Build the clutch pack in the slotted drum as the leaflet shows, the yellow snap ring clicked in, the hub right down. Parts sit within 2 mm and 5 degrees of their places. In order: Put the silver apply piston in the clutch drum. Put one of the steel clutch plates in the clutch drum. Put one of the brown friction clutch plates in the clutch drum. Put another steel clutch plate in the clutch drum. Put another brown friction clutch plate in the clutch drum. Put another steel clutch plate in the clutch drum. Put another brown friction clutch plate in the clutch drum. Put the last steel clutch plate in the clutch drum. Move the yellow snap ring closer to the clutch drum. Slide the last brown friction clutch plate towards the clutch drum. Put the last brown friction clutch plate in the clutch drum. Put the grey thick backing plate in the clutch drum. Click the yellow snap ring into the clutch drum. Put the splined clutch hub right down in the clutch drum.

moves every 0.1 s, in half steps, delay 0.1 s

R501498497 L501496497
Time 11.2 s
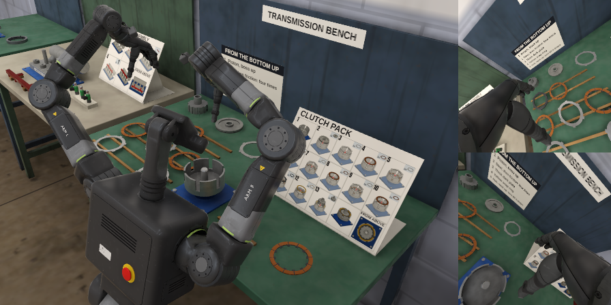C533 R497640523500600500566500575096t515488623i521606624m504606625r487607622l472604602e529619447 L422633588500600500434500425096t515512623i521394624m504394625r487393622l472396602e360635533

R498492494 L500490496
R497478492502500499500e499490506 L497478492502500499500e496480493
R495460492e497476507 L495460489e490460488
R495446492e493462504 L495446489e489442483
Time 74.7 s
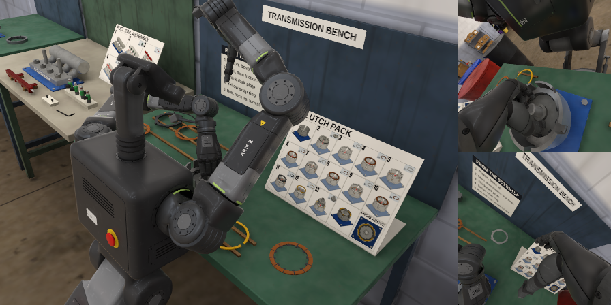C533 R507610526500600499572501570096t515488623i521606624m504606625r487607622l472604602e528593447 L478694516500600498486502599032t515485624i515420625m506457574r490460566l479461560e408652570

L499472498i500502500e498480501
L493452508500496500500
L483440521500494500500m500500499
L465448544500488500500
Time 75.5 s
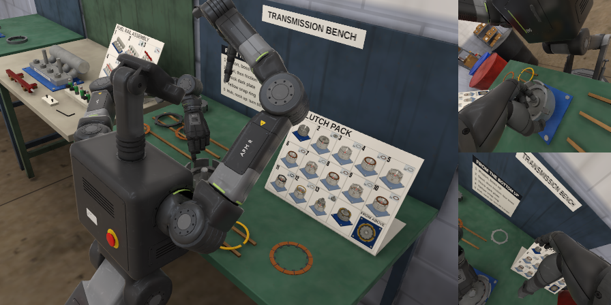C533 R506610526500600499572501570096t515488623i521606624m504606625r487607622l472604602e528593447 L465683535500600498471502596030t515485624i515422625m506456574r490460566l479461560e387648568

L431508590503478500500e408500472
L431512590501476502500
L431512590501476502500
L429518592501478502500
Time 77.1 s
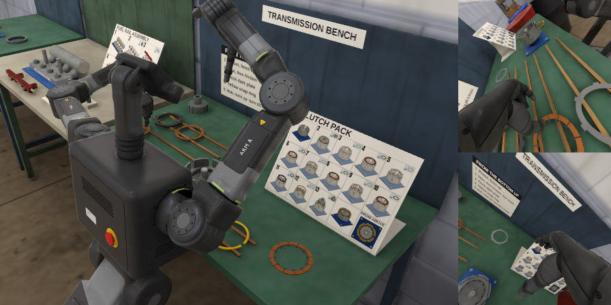C533 R507610526500600499572501570096t515488623i521606624m504606625r487607622l472604602e528593447 L407696611501600499419501559030t515485624i515422625m506456574r490460566l479461560e362651557

L458524557502486503500e542500526
L477520535504492502500
L491518514501496502500
L498510501
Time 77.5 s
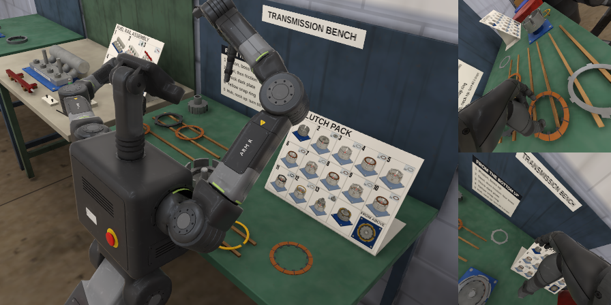C533 R507610526500600499572501570096t515488623i521606624m504606625r487607622l472604602e528593447 L400701619500600499415501553030t515485624i515422625m506456574r490460566l479461560e368651561

hold
L500498497
hold
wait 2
L504506495
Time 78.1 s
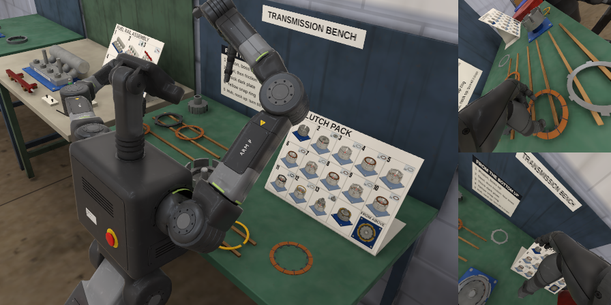C533 R507610526500600499572501570096t515488623i521606624m504606625r487607622l472604602e528593447 L400702619500600499415500553030t515485624i515422625m506456574r490460566l479461560e368651561

L504516492
L501530492
L501538492
L501534494
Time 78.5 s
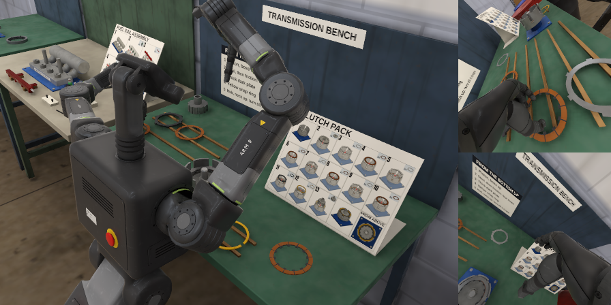C533 R507610526500600499572501570096t515488623i521606624m504606625r487607622l472604602e528593447 L401708618500600499415500553030t515485624i515422625m506456574r490460566l479461560e368653561

L502522496502498499500
L500508497
hold
hold
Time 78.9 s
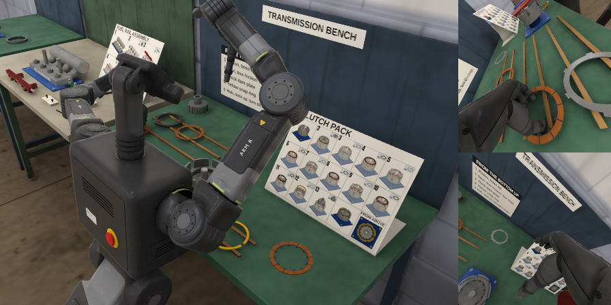C533 R507610526500600499572501570096t515488623i521606624m504606625r487607622l472604602e528593447 L401711618500600500415500552030t515485624i515422625m506456574r490460566l479461560e367654560

hold
Lt497517500i498485500m499503491r500502493l500501495
Lt496521500
Li497478498m499503491
Lt497517498i497478495
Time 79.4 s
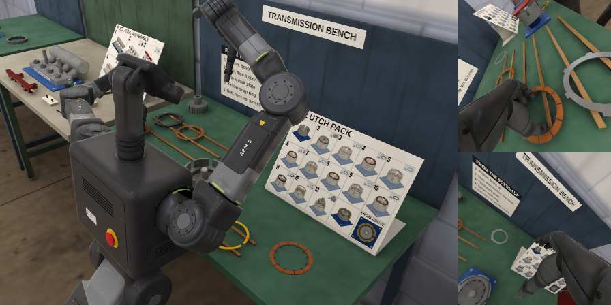C533 R507610526500600499572501570096t515488623i521606624m504606625r487607622l472604602e528593447 L401711618500600500415500552043t513495625i514414626m505459566r490462560l478462555e367654560

Lt498524494
Lt497532490i499478495l501500500
Lt497536487i501478495
Lt495537486i502478496
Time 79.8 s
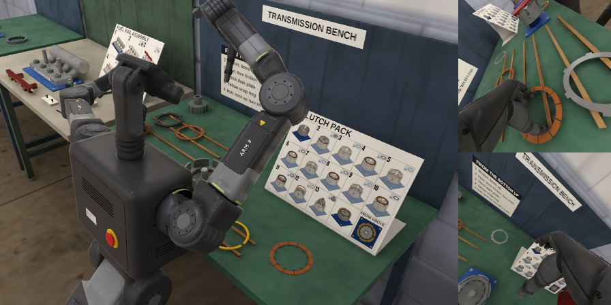C533 R507610526500600499572501570096t515488623i521606624m504606625r487607622l472604602e528593447 L401711618500600500415500552043t511496626i512415626m505460564r490462559l479462555e367654560

Lt493532488i503478496
hold
hold
hold
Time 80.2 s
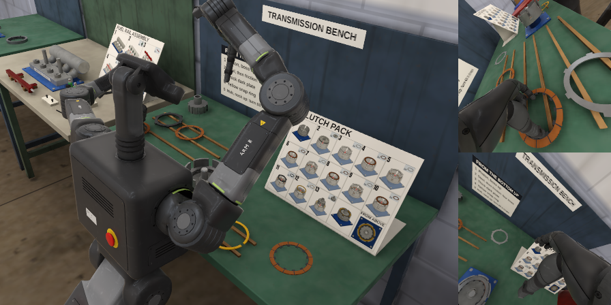C533 R507610526500600499572501570096t515488623i521606624m504606625r487607622l472604602e528593447 L401711618501600500415501552046t506500625i515420626m505460564r490462559l479462554e367654560

L499490496
L504478492501502502500
L516462478501504502500
L530456457500506500500
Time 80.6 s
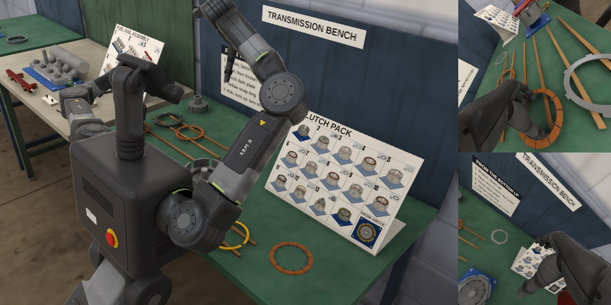C533 R506610526500600499572501570096t515488623i521606624m504606625r487607622l472604602e528593447 L401709618500600500415500553046t506501625i515421626m505460564r490462559l479462554e365653559

L548456434500508500500
L560462417500510500500
L568466408500512500500
L569470405499512498500
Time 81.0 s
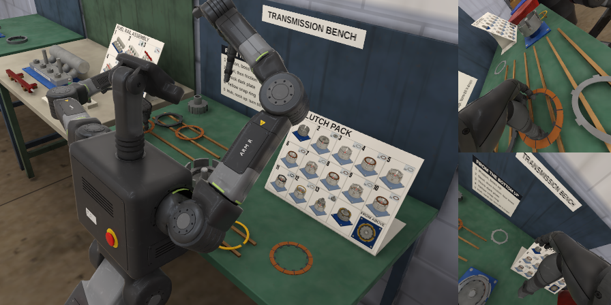C533 R507610526500600499572501570096t515488623i521606624m504606625r487607622l472604602e528593447 L411701604500600501419499558046t506501625i515421626m505460564r490462559l479462554e357650554

L570470407499512498500
L568472408499512498500
L568470408499512498500
L569470405497512500500
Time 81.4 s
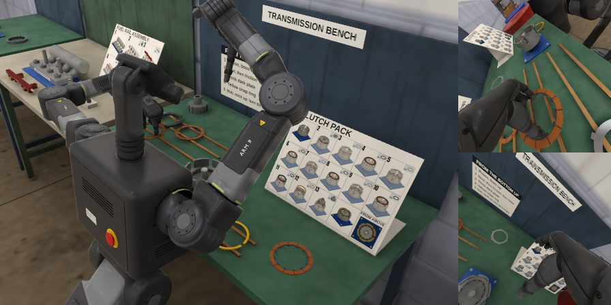C533 R507610526500600499572501570096t515488623i521606624m504606625r487607622l472604602e528593447 L425695585500600501424499565046t506501625i515421626m505460564r490462559l479462554e354649552

L570470407499510498500
L570470407499512498500
L568470408499512498500e526496521
L570470407499512498500e534494525
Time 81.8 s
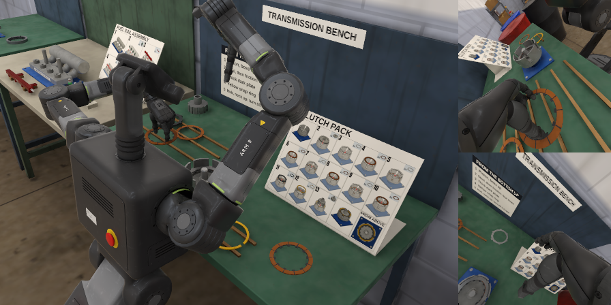C533 R507610526500600499572501570096t515488623i521606624m504606625r487607622l472604602e528593447 L440690567500600500430500571046t506501625i515421626m505460564r490462559l479462554e357649555

L570470407500512500500e541496527
L568472408500512500500e554496532
L568474408499512498500e559492531
L570478407499512498500
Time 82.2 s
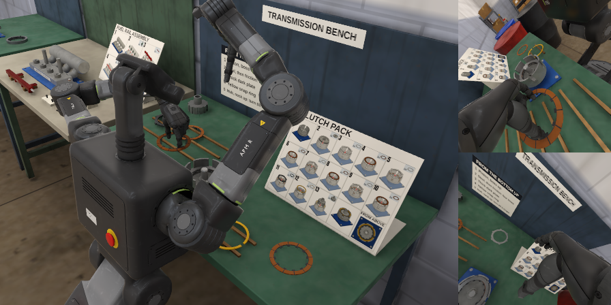C533 R507610526500600499572501570096t515488623i521606624m504606625r487607622l472604602e528593447 L454684548500600501436499577046t506501625i515421626m505460564r490462559l479462554e368648561

L570484404499510498500
L569490405500510500500
L567492409499512498500e591494527
L563494417499510498500e589490521
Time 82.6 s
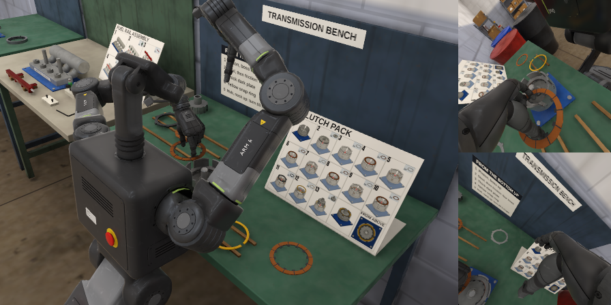C533 R507610526500600499572501570096t515488623i521606624m504606625r487607622l472604602e528593447 L468682529500600500442500582046t506501625i515421626m505460564r490462559l479462554e386647567

L551498428499508498500e580492512
L539502445499506498500e562492506
L523510465500504500500e538500504
L511512482
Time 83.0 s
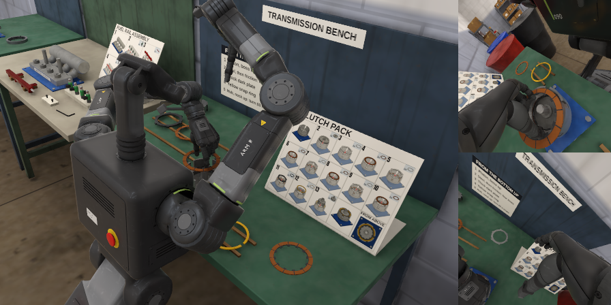C533 R507610526500600499572501570096t515488623i521606624m504606625r487607622l472604602e528593447 L478682516500600500447500585046t506501625i515421626m505460564r490462559l479462554e399646570

L502508493
L500502497499500498500
L500498497
hold
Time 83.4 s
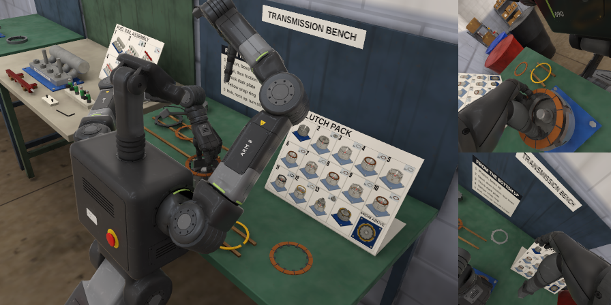C533 R507610526500600499572501570096t515488623i521606624m504606625r487607622l472604602e528593447 L479684515500600499447501585046t506501625i515421626m505460564r490462559l479462554e400646570

hold
L500502497499500498500
L502510499498498497500
L502516499495496496500
L502518499
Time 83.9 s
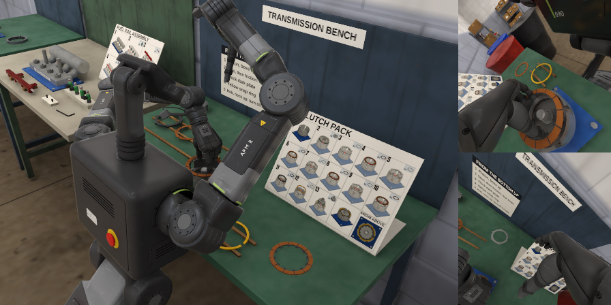C533 R507610526500600499572501570096t515488623i521606624m504606625r487607622l472604602e528593447 L479685515502600498447503585046t506501625i515421626m505460563r490462559l479462554e398648570

L500516497499498498500
L502514496
L502520496
L500526497
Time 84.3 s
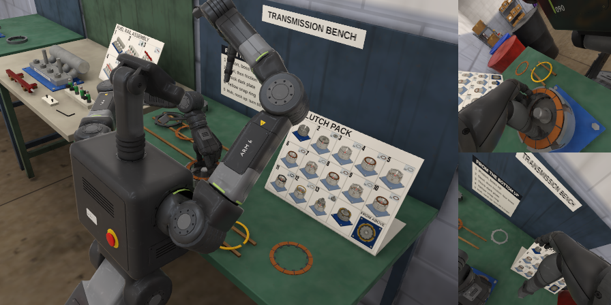C533 R507610526500600499572501570096t515488623i521606624m504606625r487607622l472604602e528593447 L480689515503600497445504584046t506501625i515421626m505460564r490462559l479462554e398650569

L500526497
L500520497
hold
hold
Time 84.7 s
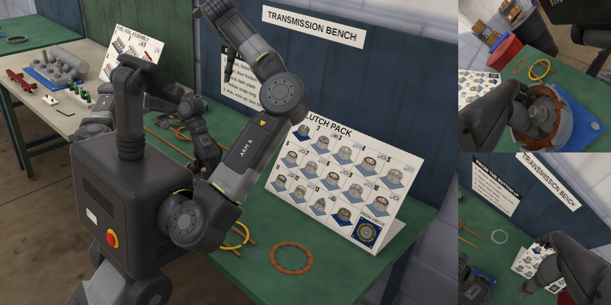C533 R507610526500600499572501570096t515488623i521606624m504606625r487607622l472604602e528593447 L480694515503600497446504584046t506501625i516421626m505460564r490462559l479462554e397652569

hold
Lt509504500i500503500m501497511r500498507l500499505
Lt509498500i500505500
Lt508494499
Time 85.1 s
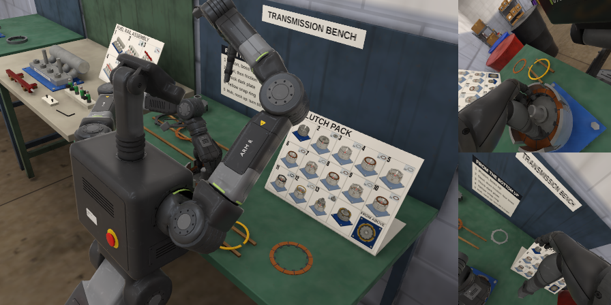C533 R507610526500600499572501570096t515488623i521606624m504606625r487607622l472604602e528593447 L480694515503600497446504584047t512503625i516423626m506458572r491461564l479461558e397652569

Lt503492499
L499500498t501492499
Lt500490500i499501499
Lt500488500
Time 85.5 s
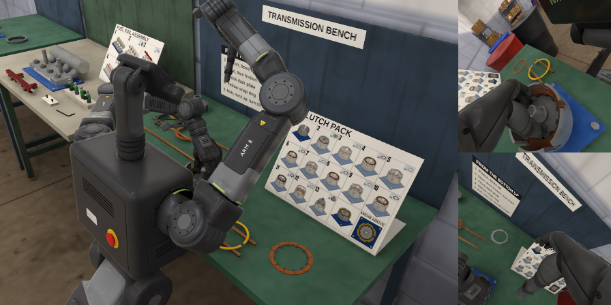C533 R507610526500600499572501570096t515488623i521606624m504606625r487607622l472604602e528593447 L480694515503600497446504584035t515492624i515426626m506457574r490460566l479461559e397652569

Lt500499500i500502499
Lt501482498i502520496m500500498r500500498l500500499
Lt503464490i505537486m500500497r500500497l500500497
Lt505451481i507543477m500500497l501500497
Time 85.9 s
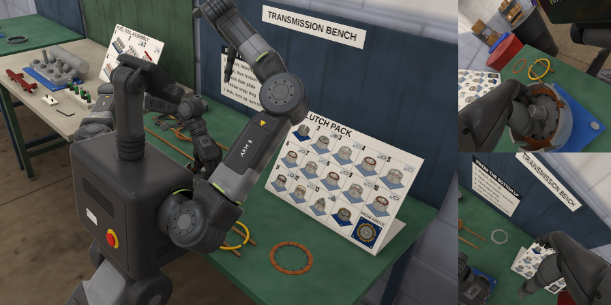C533 R507610526500600499572501570096t515488623i521606624m504606625r487607622l472604602e528593447 L479695516503600497446504584012t516477624i518444622m506457572r490460565l479461558e397652569

Lt499504501i497482504m500500502r500500501l500500501
L502496493t499506501i497477504l500500502
Lt499507501i495474504
Lt500505501i498489501l500500501
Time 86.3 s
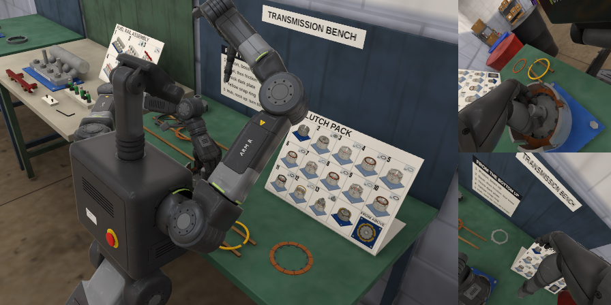C533 R507610526500600499572501570096t515488623i521606624m504606625r487607622l472604602e528593447 L479694515503600497445504584025t515481624i515424625m506457574r490460565l479461559e397652569

Lt500502500i499501500m500499501
L499496498t501499500i501505500
L499486498i501504500
L499472498t500498500
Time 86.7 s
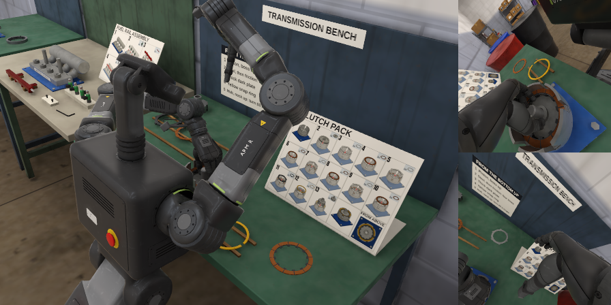C533 R507610526500600499572501570096t515488623i521606624m504606625r487607622l472604602e528593447 L479694515503600497446504584026t515482624i515425626m506456575r490460566l478461559e397652569

L492454503
L480442513500498500500e475472497
L457450530
L435466547501496502500
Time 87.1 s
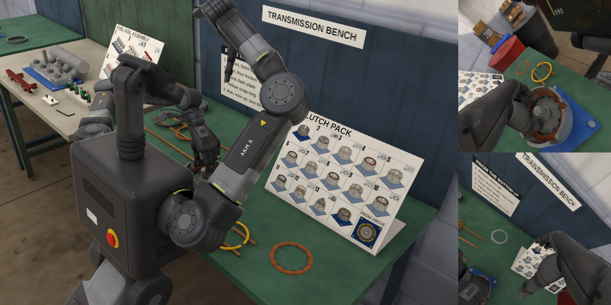C533 R507610526500600499572501570096t515488623i521606624m504606625r487607622l472604602e528593447 L475684519503600497445504583025t515480624i515425626m506456575r490460566l478461559e392648569

L419486559501494502500
L413496564501494502500
L408502565501496502500
L410506563500496503500
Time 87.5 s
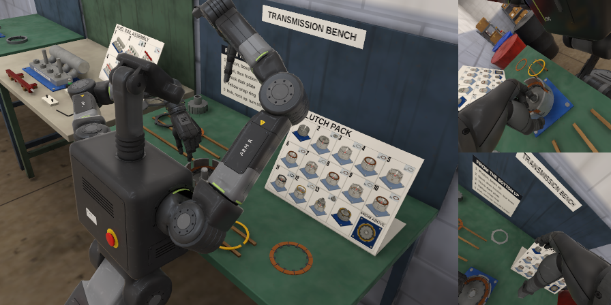C533 R506610526500600499572501570096t515488623i521606624m504606625r487607622l472604602e528593447 L458683532503600498442504581025t515480624i515425626m506456575r490460566l478461559e370649562

L411510565500494503500
L412514567501494502500
L411516568502494503500
L410518566502496503500
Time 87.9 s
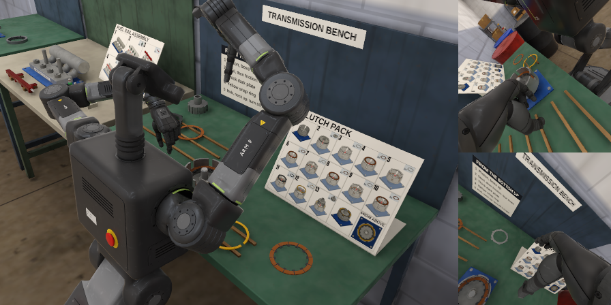C533 R506610526500600499572501570096t515488623i521606624m504606625r487607622l472604602e528593447 L439686546502600498438503579025t515480624i515425626m506456575r490460566l478461559e352648551

L411516565501496502500
L411516565501494502500e455500457
L412516567502494503500
L412518567502494503500
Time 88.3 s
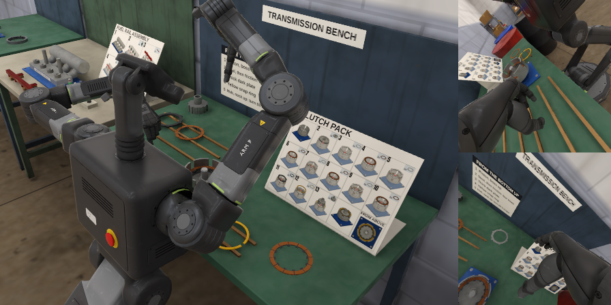C533 R506610526500600499572501570096t515488623i521606624m504606625r487607622l472604602e528593447 L421689559502600499435502576025t515480624i515425626m506456575r490460566l478461559e343648541

L412518567501494502500
L412516567501494502500
L412516567502496503500
L411516568502496503500
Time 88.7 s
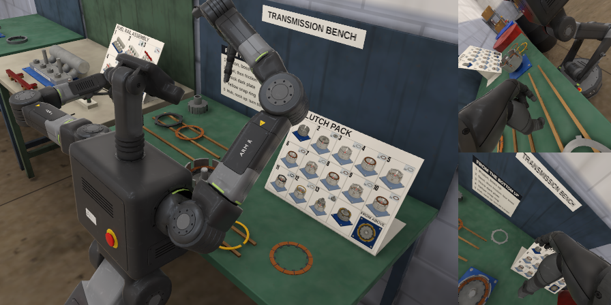C533 R506610526500600499572500570096t515488623i521606624m504606625r487607622l472604602e528593447 L402693573501600499432502574025t515480624i515425626m506456575r490460566l478461559e339647536

L414518565502494503500
L417518563
L430520553501496502500
L447524543501496502500
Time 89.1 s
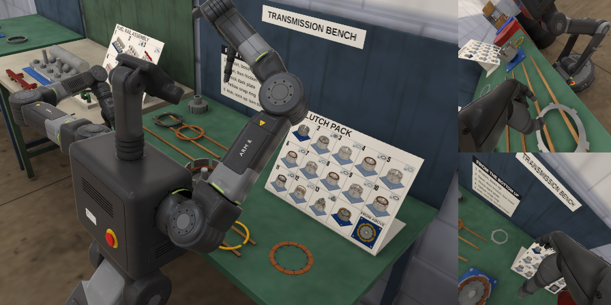C533 R506610526500600499572500570096t515488623i521606624m504606625r487607622l472604602e528593447 L385697586501600500430501571025t515480624i515425626m506456575r490460566l478461559e340646537

L471524525
L487520510
L498510501
hold
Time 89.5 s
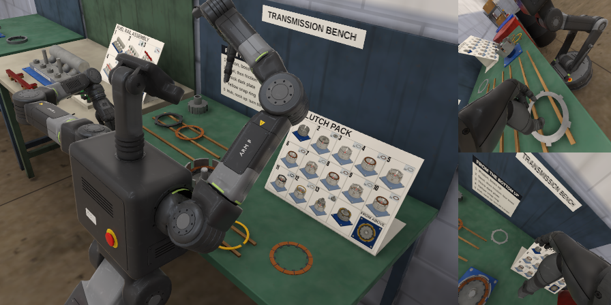C533 R506610526500600499572501570096t515488623i521606624m504606625r487607622l472604602e528593447 L380702589500600500429500570025t515480624i515425626m506456575r490460566l478461559e341647538

hold
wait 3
L503496500
hold
hold
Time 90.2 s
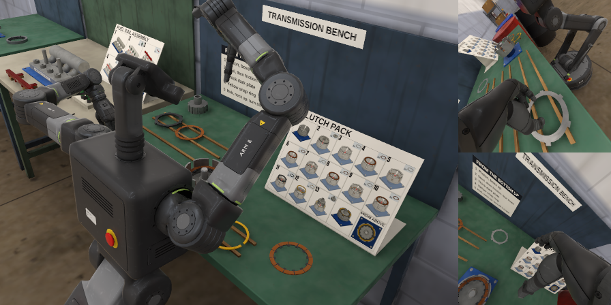C533 R506610526500600499572501570096t515488623i521606624m504606625r487607622l472604602e528593447 L381702590500600500429500570025t515480624i515425626m506456575r490460566l478461559e341647539

L502498499
hold
L502500499t500503500i500498500
L502508499t500505500i500495500
L502518499
L500532497
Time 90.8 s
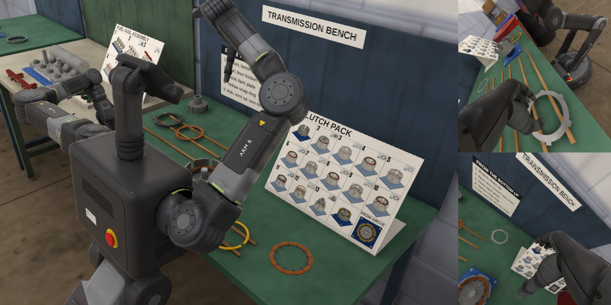C533 R506610526500600499572501570096t515488623i521606624m504606625r487607622l472604602e528593447 L381703590500600500429500570029t515484624i515422626m506456575r490460566l478461559e341647539

L500540497
L500534497
L502522499
hold
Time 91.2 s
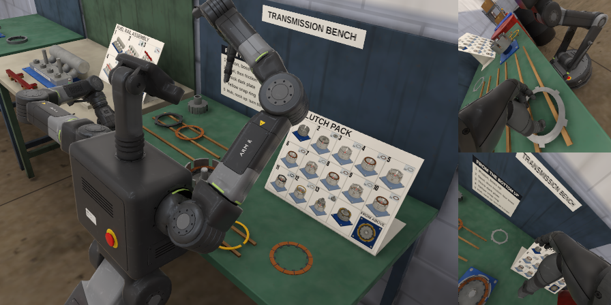C533 R506610526500600499572501570096t515488623i521606624m504606625r487607622l472604602e528593447 L381710590500600500429500570032t515485624i515421626m506456575r490460566l478461559e342647540

hold
hold
Lt498514500i498486500m499503490r500502493l501501495
Lt497521500i498485499
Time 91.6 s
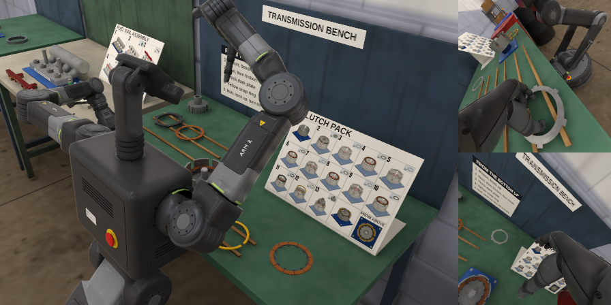C533 R506610526500600499572501570096t515488623i521606624m504606625r487607622l472604602e528593447 L381711590500600500429500570035t514488625i515418626m506457573r491461564l479461559e342647540

Li497478497m499503491
Lt498516498i498478495
Lt497525493i498478495
Lt497534489i500478495
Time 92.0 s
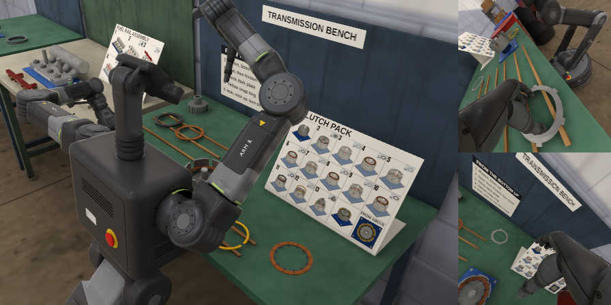C533 R506610526500600499572501570096t515488623i521606624m504606625r487607622l472604602e528593447 L380711590500600500429500570043t512493626i513412626m505460564r491462559l479462554e342647540

L502500499t497536488
Lt497536488i501478496
Lt497531489i502478496
hold
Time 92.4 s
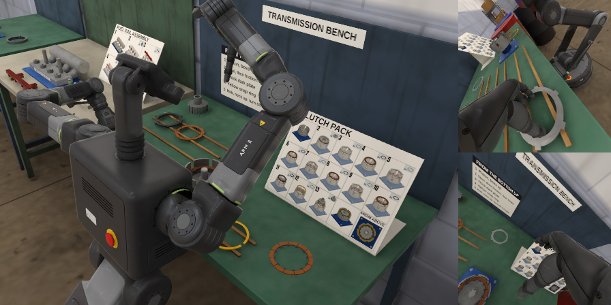C533 R506610526500600499572501570096t515488623i521606624m504606625r487607622l472604602e528593447 L381711590501600500429500570045t509499625i514417627m505460564r491462559l479462554e342647540

hold
hold
L500490497
L504480495e496506498
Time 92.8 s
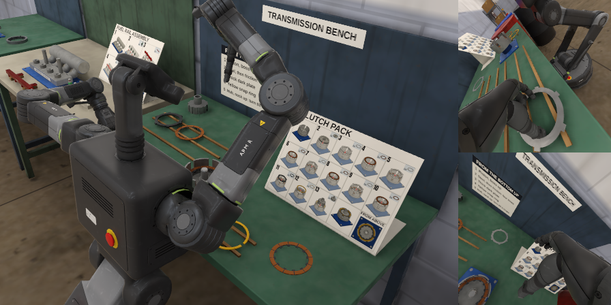C533 R506610526500600499572501570096t515488623i521606624m504606625r487607622l472604602e528593447 L381711590501600500429501570046t508500625i515419626m505460564r491462559l479462554e342647540

L519464485501498502500
L538456471
L560456454500496500500
L576462442500492500500
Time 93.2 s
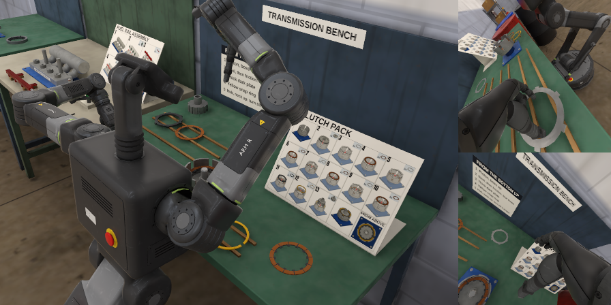C533 R506610526500600499572501570096t515488623i521606624m504606625r487607622l472604602e528593447 L387703585500600500428500569046t508500625i516419626m505460564r491462559l479462554e339647537

L586466435500492500500
L589468432500492500500
L589470432499492498500
L589470432499490498500
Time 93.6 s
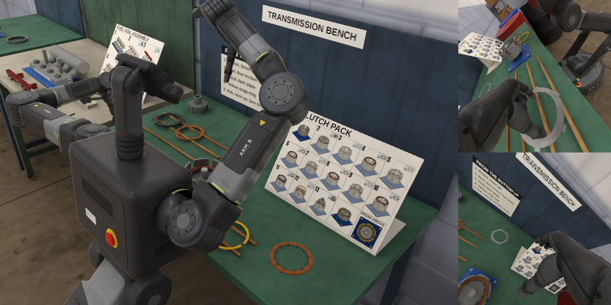C533 R506610526500600499572501570096t515488623i521606624m504606625r487607622l472604602e528593447 L405697572499600501424499565046t508500625i516419626m505460564r491462559l479462554e338646534

L590468434499492498500e503508508
L590468434499492498500
L590470434500492497500
L589470432499492498500
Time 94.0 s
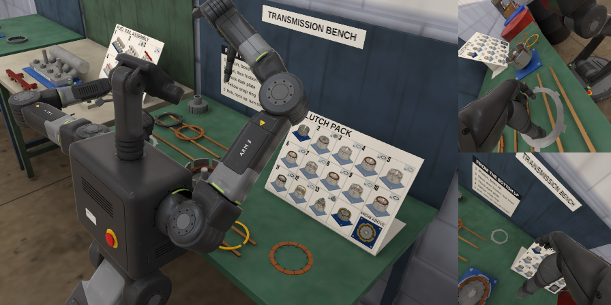C533 R506610526500600499572501570096t515488623i521606624m504606625r487607622l472604602e528593447 L423691558500600501420499560046t508500625i516419626m505460564r491462559l479462554e340647538

L591470431499492498500
L589470432499492498500
L589470432499490498500
L589470432500490497500
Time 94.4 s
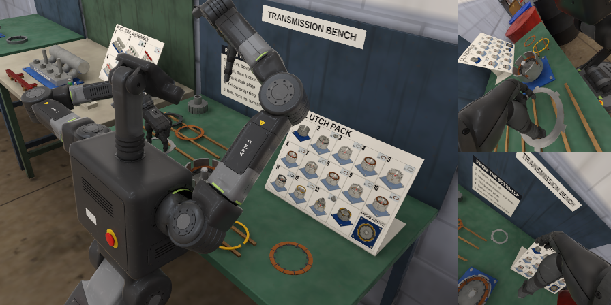C533 R506610526500600499572501570096t515488623i521606624m504606625r487607622l472604602e528593447 L441686545500600500417500555046t508500625i516419626m505460564r491462559l479462554e349648547

L589476432502492499500
L591482431500492500500
L591486431499492498500e595496559
L591490431499492498500
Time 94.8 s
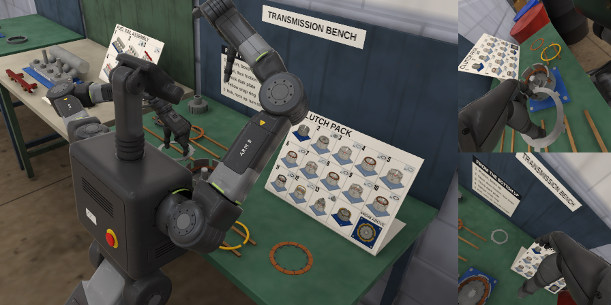C533 R507610526500600499572501570096t515488623i521606624m504606625r487607622l472604602e528593447 L460682531500600500414500550046t508500625i516419626m505460564r491462559l479462554e366648560

L586492435499492498500
L578494438499492498500
L564500449502494499500
L550504460502494499500
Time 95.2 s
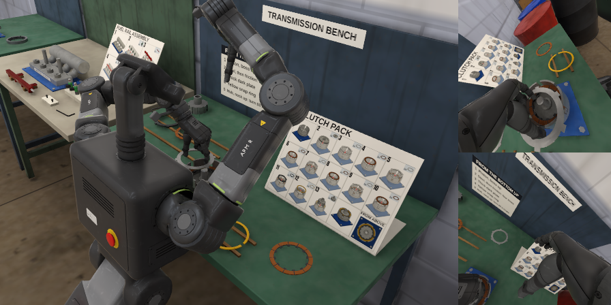C533 R507610526500600499572501570096t515488623i521606624m504606625r487607622l472604602e528593447 L476682519500600500411500546046t508500625i516419626m505460564r491462559l479462554e388647568

L531508474
L515510486
L504508495
hold
